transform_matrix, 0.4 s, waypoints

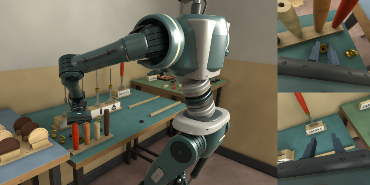R 474 -331 207, 87 -7 -50, -9 -100 0, 42. L 361 317 19, -61 36 -71, 50 87 1, 22. Base. Camera -373 782 502, 62 -72 -30, -75 -66 4
right matrix: 0.494 -0.087 0.865 0.474 -0.046 -0.996 -0.074 -0.331 0.869 -0.003 -0.496 0.207; gripper: 0.042
left matrix: -0.614 0.500 -0.611 0.361 0.350 0.866 0.357 0.317 0.707 0.005 -0.707 0.019; gripper: 0.022
base: 0.000 0.000 0.000

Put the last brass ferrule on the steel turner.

right matrix: 0.493 -0.087 0.865 0.474 -0.046 -0.996 -0.074 -0.331 0.869 -0.003 -0.496 0.207
left matrix: -0.469 0.776 -0.422 0.375 0.543 0.630 0.555 0.317 0.697 0.031 -0.717 0.074; gripper: 0.000
